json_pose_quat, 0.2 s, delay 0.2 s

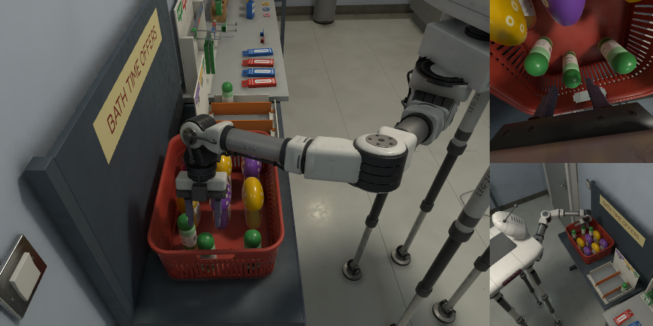R 844 19 167, 13 31 -94, -93 38 0, 53. Base. Camera 909 552 839, -22 -70 -68, -95 33 -2
{"arm": {"position": [0.844, 0.019, 0.167], "rotation": [0.141, -0.550, 0.818, 0.095], "gripper": 0.053}, "base": [0.000, 0.000, 0.000]}

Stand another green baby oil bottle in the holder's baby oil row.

{"arm": {"position": [0.849, 0.035, 0.120], "rotation": [0.142, -0.550, 0.818, 0.095], "gripper": 0.056}}
